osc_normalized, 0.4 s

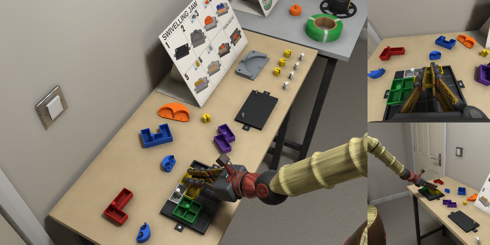R 603 242 61, 81 17 -56, 20 -98 0, 11. Base. Camera 148 651 1014, 50 -43 -75, -69 -72 -5

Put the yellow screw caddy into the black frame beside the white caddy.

[0.000, 0.000, 0.000, 0.000, 0.000, 0.000, 0.66, 0.000, 0.000, 0.000]
